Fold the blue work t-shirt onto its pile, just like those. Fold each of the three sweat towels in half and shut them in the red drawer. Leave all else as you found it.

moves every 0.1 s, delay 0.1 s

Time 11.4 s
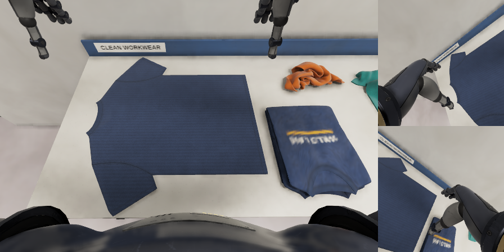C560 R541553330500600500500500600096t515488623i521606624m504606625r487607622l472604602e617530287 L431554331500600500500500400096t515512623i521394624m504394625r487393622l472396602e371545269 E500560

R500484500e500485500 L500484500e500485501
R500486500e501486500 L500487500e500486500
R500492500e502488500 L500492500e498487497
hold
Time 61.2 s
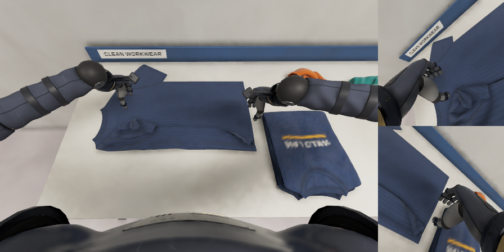C560 R562636333500599486500514599050t515514624i521579625m504579625r488580622l472582609e628560274 L441636347500599487500487401055t514488625i521419626m504418625r488418621l473416609e381579275 E500560

R498510464494500500500 L502511469494500500500
R498511464494500500500 L502511469494500500500
R498511464494500500500 L502511468494500500500e493497491
R498511464494500500500 L502511469494500500500
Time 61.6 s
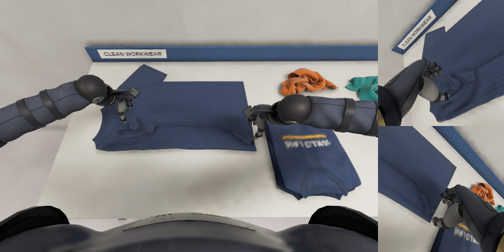C560 R561640316500598478500522598050t515514624i521579625m504579625r488580622l472582609e630561269 L442641333500598478500478402055t514488625i521419626m504418625r488418621l473416609e378579270 E500560

R498511466495500500500 L501510471495500500500
R499509470495500500500e502501494 L501509473495500500500
R499507477496500500500 L501507480496500500500
R499504485 L502505487
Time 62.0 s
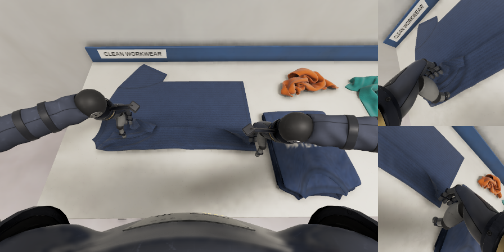C560 R560644303500596471500529596050t515514624i521579625m504579625r488580622l472582609e632562266 L443644322500596472500472404055t514488625i521419626m504418625r488418621l473416609e376579267 E500560

R499503492499500500500 L501502494
L500500498499500500500
hold
hold
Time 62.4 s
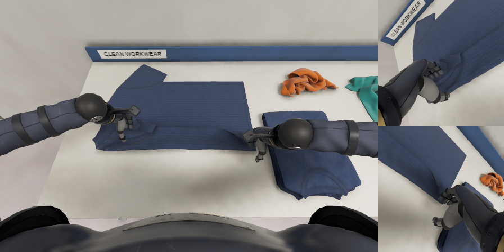C560 R560645301500596471500529596050t515514624i521579625m504579625r488580622l472582609e632562266 L443645320500596470500470404055t514488625i521419626m504418625r488418621l473416609e376579266 E500560

R500504501 L502504500
R499510501 L504509500
R497516502 L507516499
R497520504 L509520499
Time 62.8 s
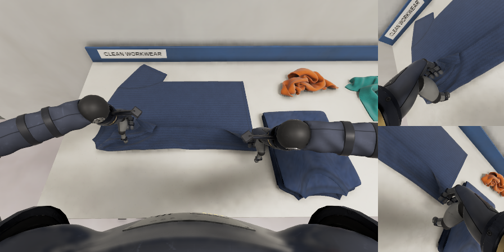C560 R560648302500596471500529596050t515514624i521579625m504579625r488580622l472582609e631563266 L444648320500596470500470404055t514488625i521419626m504418625r488418621l473416609e377580267 E500560

R497521506 L509520500
R498519507 L507517501
R499513508 L504512501
R500508510 L502507503
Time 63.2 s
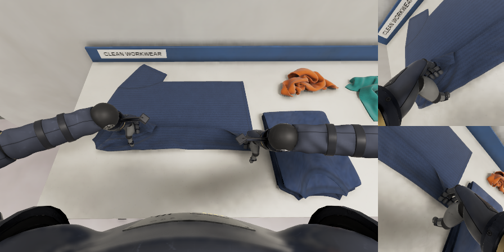C560 R559656304500596470500530596050t515514624i521579625m504579625r488580622l472582609e629568270 L447656320500595470500470405055t514488625i521419626m504418625r488418621l473416609e380585268 E500560

R501504513 L501504510
R501502516e496497509 L500503518
R502501518 L499501524
R503501519 L498501527
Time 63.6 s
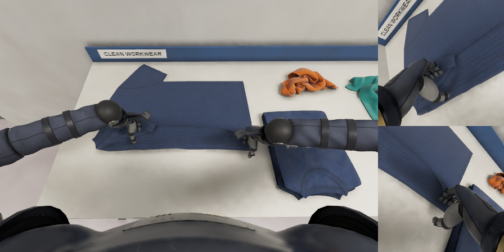C560 R559658311500596470500530596050t515514624i521579625m504579625r488580622l472582609e626568274 L447657327500595470500470405055t514488625i521419626m504418625r488418621l473416609e383587271 E500560

R502501517 L498501526
R502501516 L498500524e509498513
R503501515 L499501523
R503501515 L498501524
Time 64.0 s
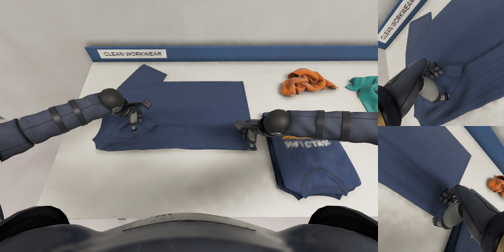C560 R560659319500596471500529596050t515514624i521579625m504579625r488580622l472582609e625568276 L447658338500595470500470405055t514488625i521419626m504418625r488418621l473416609e387587277 E500560

R503501514 L499502523
R503500514 L499501524
R503501514 L499501523
R502501514 L499500523
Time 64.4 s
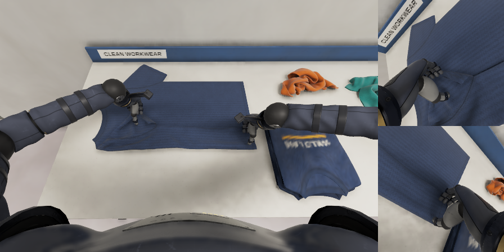C560 R562659325500596470500530596050t515514624i521579625m504579625r488580622l472582609e623568278 L446659348500595470500470405055t514488625i521419626m504418625r488418621l473416609e392588282 E500560

R502500514 L498500522
R502500515 L498501520
R502500515 L498500518501500501500
R502499515501500499500 L498499517502500501500
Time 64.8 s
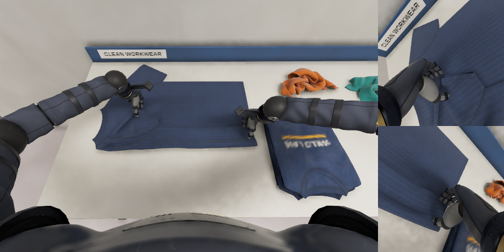C560 R563660331500596470500530596050t515514624i521579625m504579625r488580622l472582609e622568281 L445659357500596470500470404055t514488625i521419626m504418625r488418621l473416609e396588286 E500560

R502497515503500499500 L498497515503500500500
R502495515504500500500 L497495513504500500500
R502491516504500500500 L498492512505500500500
R501488517504500500500e499493504 L498489512505500500500
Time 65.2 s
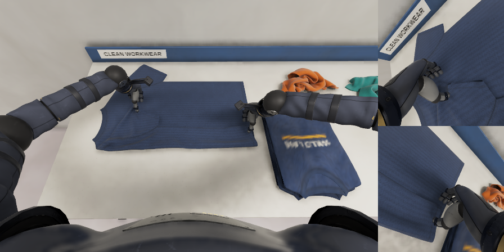C560 R563657338500597475500525597050t515514624i521579625m504579625r488580622l472582609e621568282 L445657364500597476500476403055t514488625i521419626m504418625r488418621l473416609e398588288 E500560

R501486517505500500500 L497486511504500500500
R501485517505500500500 L497485510504500500500
R501484516504500500500 L497485508504501500500e495492501
R501485515504500500500 L497486506504501500500
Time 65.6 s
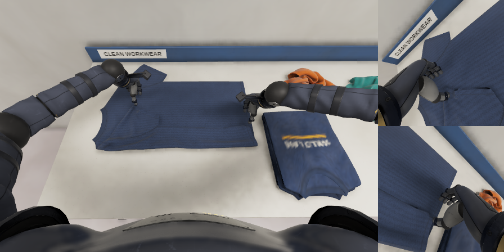C560 R564651346500598482500518598050t515514624i521579625m504579625r488580622l472582609e620565283 L443651368499598482500482402055t514488625i521419626m504418625r488418621l473416609e397585289 E500560

R501488511 L498488505503500500500
R500492508502500500500 L500492503
R500496504 L500496501501500500500
R500499501
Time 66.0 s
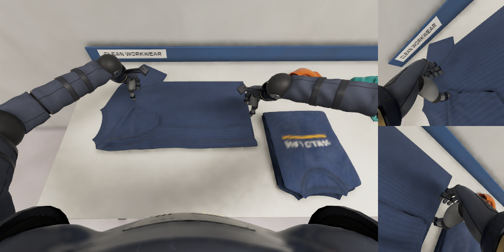C560 R564647350500599485500515599050t515514624i521579625m504579625r488580622l472582609e620564284 L443647370499599485500485401055t514488625i521419626m504418625r488418621l473416609e396584289 E500560

hold
hold
R500496503501500500500 L500497504501500500500
R500492507503500500500t500501500r500499500l500499500 L500492509502500500500t501500500i500501500m500501500r500501500l500501500
R500486513505500500500t501506500i500497500m500498500 L500485515504500500500
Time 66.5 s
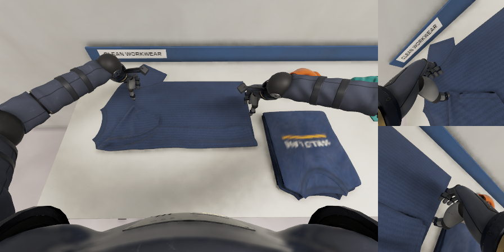C560 R564645352500599487500513599050t515514624i521579625m504579625r488580622l472582609e620563284 L443646372499599486500486401055t515488625i521419626m504419625r488418621l473416609e396583289 E500560

R499481517506500500500t500503500i500498500r500498500l500498500 L500480519506500500500t500499500m501500500l500501500
R499477520507500500500t501507500i500496500m500497500 L500477522508500499500t500499500m500501500
R499475521507500500500t500500501i500498500r500498500l500498500e499489504 L500476524508500499500r500501500l500501500
R499476520507500500500t500504500i500497500 L499476524507500500500t500495500i500503500m500502500
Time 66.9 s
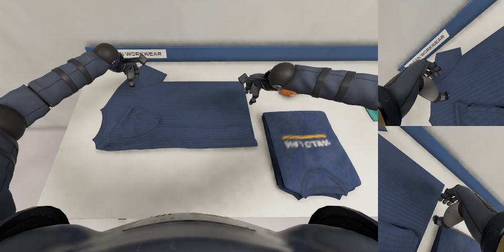C560 R564636360500600497500503600041t515520624i521576625m504576625r488578622l472580609e620560285 L443636382500600497500497400053t515487625i521419626m504420625r488419621l473417609e398581292 E500560

R499479518507500500500t499500500i500499500r500498500l500498500 L500479521506500500500t500499500i500500499m500500501r500501500
R500484514505500500500t500499500i500501500 L500484516505499500500t500495500i500503500m500502500
R500489509503500500500i500501500 L500489510504499500500t500501500i500499500m500501500
R500495504 L500495505
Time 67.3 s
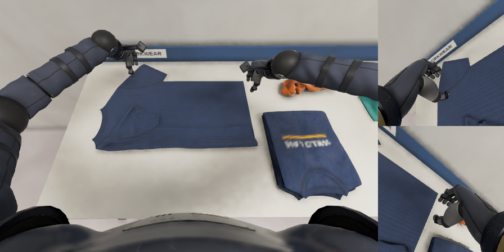C560 R564629367500600504500496600042t515519625i521575625m504576625r488576622l472578609e619558286 L443629389500600504500504400048t515484625i521421625m504421625r488420621l473418609e399579294 E500560

R500499501501500500500 Li500499500m500499500
L500500500
hold
hold
R500504499e500504500 L500504500e499501500
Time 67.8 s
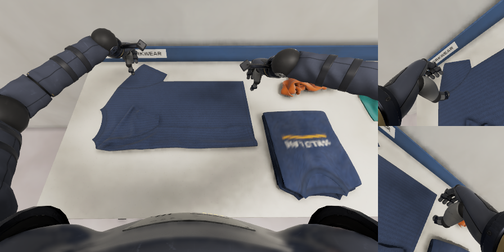C560 R564628367500600505500495600042t515519625i521575625m504576625r488576622l472578609e620558286 L443628390500600505500505400050t515485625i521420625m504420625r488420621l473418609e400579295 E500560

R500512500e500512500 L500512500e499509500
R500520500e500519500 L499520500e499518500
R499525500e499523500 L500526500e500523499
R499525500e499523500 L500525500e501522499
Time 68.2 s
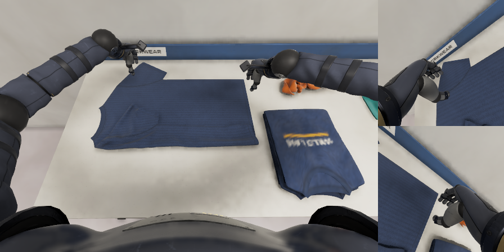C560 R564629367500600505500495600042t515519625i521575625m504576625r488576622l472578609e619558286 L443629390500600505500505400050t515485625i521420625m504420625r488420621l473418609e400578295 E500560

R500521500e500520500 L500521499e500519500
R501518500e500519500 L500518500e499519500
R500520500e500521500 L500520500e500522500
R500519500e500521500 L500520500e500521500
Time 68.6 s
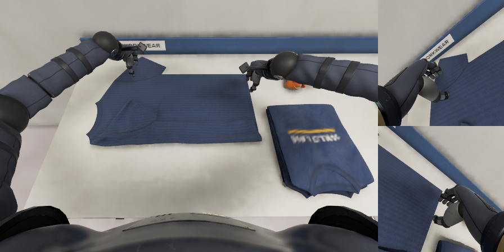C560 R564630367500600505500495600042t515519625i521575625m504576625r488576622l472578609e619560286 L443630390500600505500505400050t515485625i521420625m504420625r488420621l473418609e400580295 E500560

R500514500e501517499 L500514500e499518500
R500506500e501510499 L500505500
Re500503500
hold
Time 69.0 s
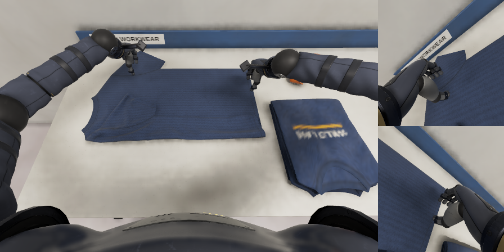C560 R564628367500600505500495600042t515519625i521575625m504576625r488576622l472578609e620559286 L443629390500600505500505400050t515485625i521420625m504420625r488420621l473418609e400578295 E500560

hold
hold
B501500500
B509500500
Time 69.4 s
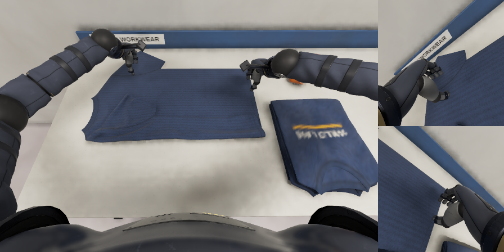C560 R564629367500600505500495600042t515519625i521575625m504576625r488576622l472578609e620559286 L443629390500600505500505400050t515485625i521420625m504420625r488420621l473418609e400578295 E500560

B524500500
B538500500
B547500500
B548500500
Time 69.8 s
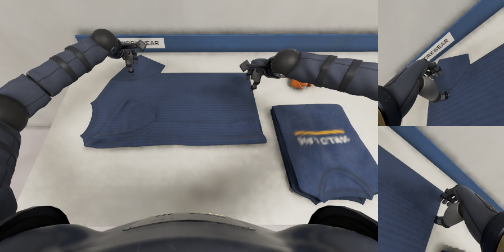C560 R564628367500600505500495600042t515519625i521575625m504576625r488576622l472578609e620559290 L443628390500600505500505400050t515485625i521420625m504420625r488420621l473418609e400578298 E500560

B542500500
B528500500
B512500500
hold
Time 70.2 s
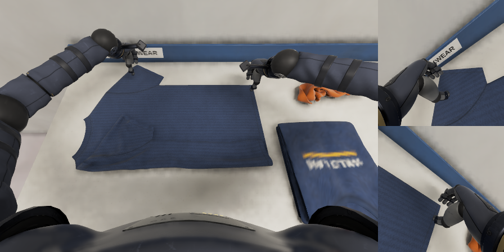C561 R563629367500600504500496600042t515519625i521575625m504576625r488576622l472578609e619558284 L443629389500600504500504400050t515485625i521420625m504420625r488420621l473418609e400578293 E500560

hold
hold
hold
hold
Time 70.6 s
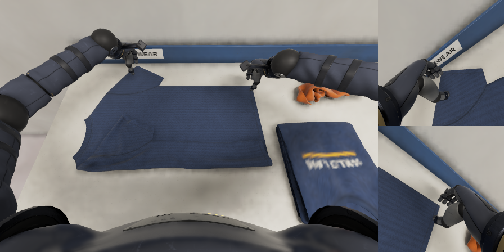C560 R564628367500600505500495600042t515519625i521575625m504576625r488576622l472578609e619559287 L443629390500600505500505400050t515485625i521420625m504420625r488420621l473418609e400578295 E500560

hold
hold
hold
hold
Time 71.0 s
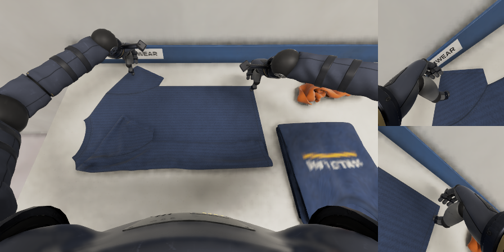C560 R564629367500600505500495600042t515519625i521575625m504576625r488576622l472578609e619559286 L443629390500600505500505400050t515485625i521420625m504420625r488420621l473418609e400578295 E500560

R500502502 L500502503
R501504502 L500504505
R502507503 L500507507
R502510504 L499510509
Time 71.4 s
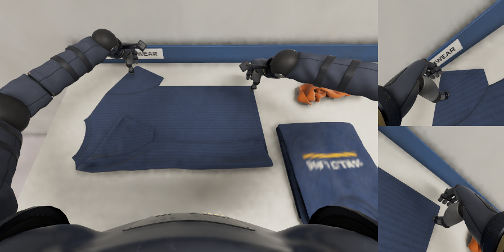C560 R564630368500600505500495600042t515519625i521575625m504576625r488576622l472578609e619559286 L443630391500600505500505400050t515485625i521420625m504420625r488420621l473418609e401579296 E500560

R502512504 L499512510
R502514504 L500513509
R501514503 L500514508
R501514502 L499514506
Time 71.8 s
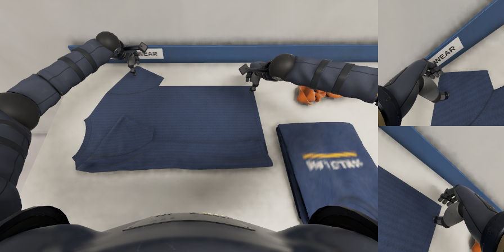C560 R565635369500600505500495600042t515519625i521575625m504576625r488576622l472578609e618561287 L442635395500600504500504400050t515485625i521420625m504420625r488420621l473418609e405580297 E500560

R500514500 L500514504
R500513500 L500513502
R500511500 L500511501
R500507500 L499507501
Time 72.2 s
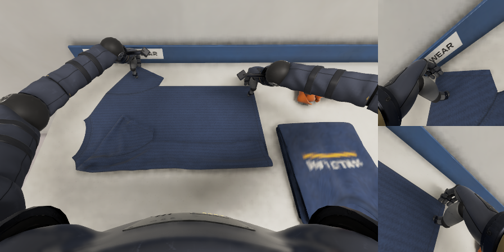C560 R565641370500600505500495600042t515519625i521575625m504576625r488576622l472578609e617565288 L442641397500600505500505400050t515485625i521420625m504420625r488420621l473418609e408582298 E500560

L500503500
hold
hold
hold
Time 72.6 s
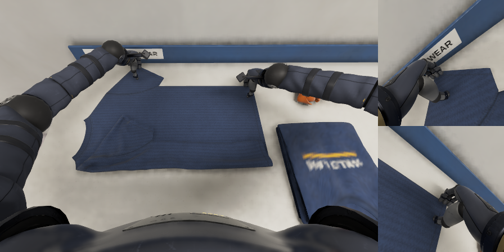C560 R565642370500600505500495600042t515519625i521575625m504576625r488576622l472578609e616566288 L442643397500600505500505400050t515485625i521420625m504420625r488420621l473418609e409583298 E500560

R500502500 L500501500
L500503500
R500503500 L500505500
L500506501
R500504500
Rt500499500 L500506500
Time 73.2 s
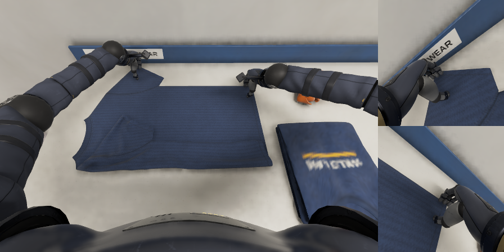C560 R565643370500600505500495600042t515519624i521575625m504576625r488576622l472578609e616566289 L442643398500600505500505400051t514486624i521420625m504420625r488420621l473418609e409583299 E500560

hold
Rt500498500
R500505500t500503500i500498500m500499500r500494500l500494500 L500507500t501496500i500502500m500501500r500506500l500506500
Rt501509499i500495500m500497500 L500507499t501488498i500506499m500503499
R500504499t501515497i500492499m500496499 Lt502481497i500510499m500506499
R501505499t502521495i500489498m500494499r500497500l500498500 L499506499t502478496i500511499m500507499r500503500l500503500
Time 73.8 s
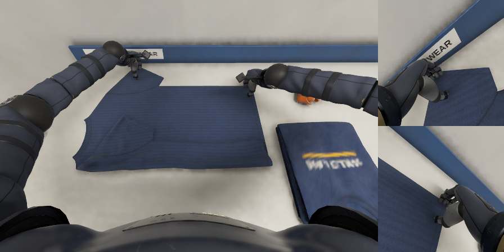C560 R565643370500600505500495600031t515526623i521571625m504573625r488570622l472572609e616566289 L442643397500600504500504400038t515477623i521426625m504423625r488425621l473424609e409584299 E500560

R501504500t502517496i500491498m500494499r500497500l500497500 L499505499t502483497i500509499m500507499r500504500l500504500
R500503500t501507499r500496500l500496500 L500505498t501492499i500506499m500506500r500506500l500506500
R500503499t500500501i500498500m500497500r500496500l501495500 Lt500500501m500504500r500507500l500506500
R500503498t499495503i500500501r500495500l501495500 L500505497t499504502i500501501r500506500l500506500
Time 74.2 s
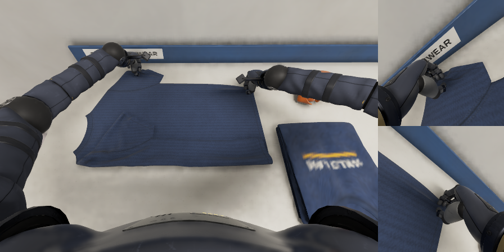C560 R565643369500600505500495600010t517541620i521563623m504568624r488567622l472569609e616566288 L442644397500600505500505400015t516462621i521434624m504430624r488430621l472428609e408584298 E500560

R500503498t499495502i500501501r500497500l500497500 L499505497t499505502l500503500
R500504498t499492503i500503501m500500501r500501500l500501500 L499506497t499509503i500497501m500499501r500499500l500499500
R500505498t499489503i500503501r500503500l500504500 Lt499511503i500497501r500497500l500497500
R501505498t499488503i500504501r500504500 L499507497t499512503i500497501m500499501r500496500l500496500
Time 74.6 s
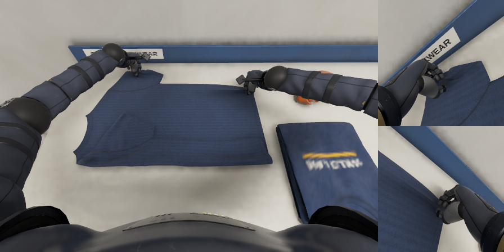C560 R565643369500600506500494600013t516537622i521564625m504567625r488565622l472567609e617567288 L442644396501600506500506400018t516465622i521433625m504431625r488433621l472431609e408584298 E500560

R501506498i500501501m500499501r500501500l500501500 L499508497i500499501m500501501r500499500l500499500
R501506497t499489503i500501501m500498501 L499508497t499511502
Rt500496502i500499500m501500500r500495500l500495500 L499508497t500504502i500502500m500501500r500506500l500506500
R501507497t500506499i500494498m500498499r500495500l500495500 L499508497t500495499i500506498m500502499
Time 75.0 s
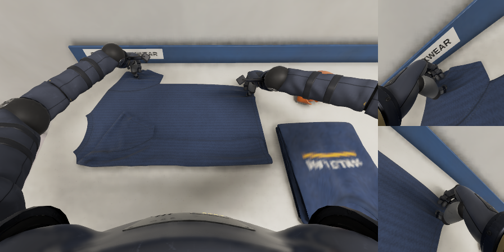C560 R565643369500600506500494600017t515534623i521566626m504566626r488565622l472567609e617566287 L442643396501600506500506400022t515468623i521432626m504432626r488433621l472431609e407584297 E500560

R501507497t501514496i500490497m500496498r500495500l500495500 L500508496t501488497i500510497m500504498
R501506498t502516494i500490497m500495498 L500508497t501484495i500511497m500505498r500502500l500502500
Rm500496499 L500507499
R500505499t501508497i500495499m500497500r500499500l500499500 L499505498m500503500r500502500l500502500
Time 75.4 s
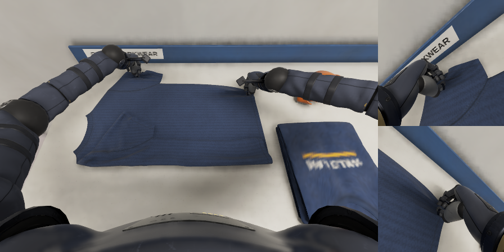C560 R565644367500600506500494600001t516544620i521559623m504561623r488560622l472563609e617567287 L442644394500600506500506400003t516456620i521441623m504436623r488437621l472435609e406585296 E500560

R500505498t501508497r500499500l500499500 L499505497t501493498i499505499r500502500l500502500
R500505497t501509497i499494499r500498500l500498500 L500506497i499506498m500503500r500502500l500503500
Ri499493498m500498500r500498500l500498500 Lt501493497i499507498r500502500
R501506498t501509497i499492498r500498500l500498500 L499506497t501492497i500508498m500503500r500502500l500502500
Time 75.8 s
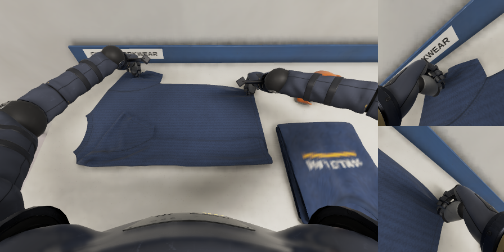C560 R564643367500600506500494600000t516545621i521560624m504560624r488559622l472561609e618567287 L443644394501600506500506400001t516455620i520440624m504438624r488440621l472438609e406585296 E500560

R501506497i500491497m500497499r500498500l500498500 L499507497
Rt502509496 L499507497r500502500l500501500
R501506497t502510496i500490497r500498500 L500507497t501491497i500509498m500503500l500501500
Rl500499500 L500507497m500503499l500501500
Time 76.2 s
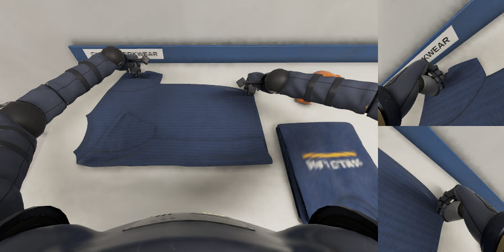C560 R565643366500600506500494600000t516545621i521560624m504559623r488557622l472559609e618567286 L442644393500600506500506400000t516455621i521440624m504439624r488442621l472440609e405585295 E500560

Li499510497r500501500l500502500
Rm500497500 Lt501489496m500504499r500502500
Ll501502500
hold
R500507498t501511496i499489497r500499500l500499500 Li500511497
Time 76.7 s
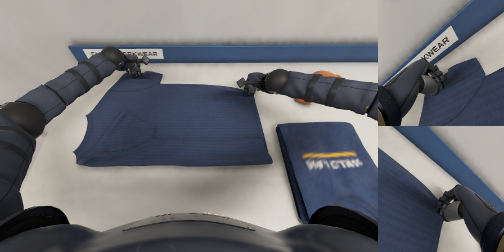C560 R565643366500600506500494600000t516545621i521559625m504558624r488556622l472558609e618567286 L443644393501600506500506400000t516455621i520440625m504440624r488444621l472442609e405585295 E500560

Lt502489495r500501500l500501500
Rt501511495m500497499
R501507499t501512495i500488496r500499500l501499500 Li500512496m501504499
Rm501496499 Lt501488495
Rr500499500
Rl500499500 Lr500501500l500501500
Rr500499500 Lm500504498
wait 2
R500505498 L500504498
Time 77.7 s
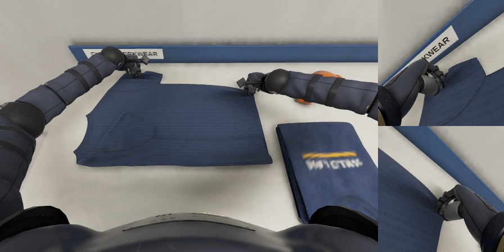C560 R565643366500600506500494600000t516545622i522559625m505557624r488554622l472556609e618567286 L442644393501600506500506400000t516455622i522441625m504441624r488446621l472444609e405585295 E500560

R500503498 L500499498
R501499498 L500492498
R501495497 L500484497
R501492496501500500500 L499478493501500500500
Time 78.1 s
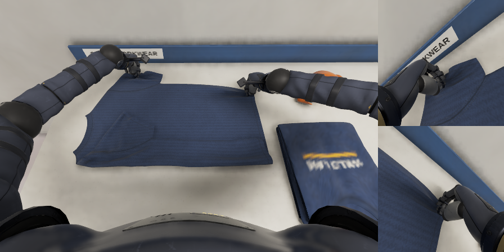C560 R565642365500600505500495600000t516545622i522559625m505557625r488554622l472556609e619566285 L442640391500600505500505400000t516456622i522441625m504441624r488446621l472444609e403584294 E500560

R500491496502500500500t501513494 L499478490502500500500
R500493496503500500500 L499480487503500500500
R500494496503500500500 L499481484503500500500
R500496495503500500500 L498482481503500500500
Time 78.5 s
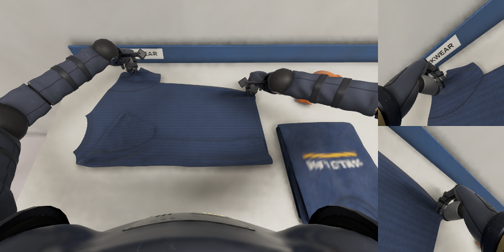C560 R565639363500600509500491600000t516545622i522559625m505557625r488554622l473556609e621565283 L442631385500600509500509400000t516456622i522441625m504441624r488446621l472444609e396582290 E500560

R500496494503500500500 L499484479503501500500
R500496493503500500500 L499487478503501500500
R500496494504500500500 L499488479503500500500e484495486
R500497493504500500500 L499489479504500500500e484494486
